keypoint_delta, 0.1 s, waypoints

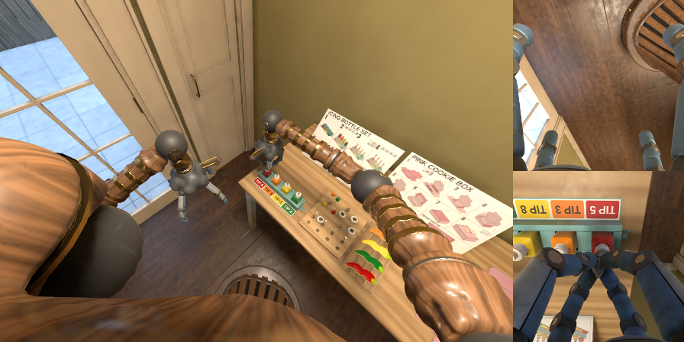R 63 789 575, 0 100 -1, 3 1 100, 13, tips 0 -17 179, 17 0 179, 0 16 179, -16 0 179. L -228 667 340, 0 100 -1, 96 0 -29, 195, tips 0 110 179, 110 0 179, 0 -110 179, -110 0 179. Base. Camera 935, 0 83 56, 100 0 0

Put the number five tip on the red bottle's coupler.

R498506504499501516499500491t500506497i491501496m500491495r508499496 L501500499500500501500500501 B500500500
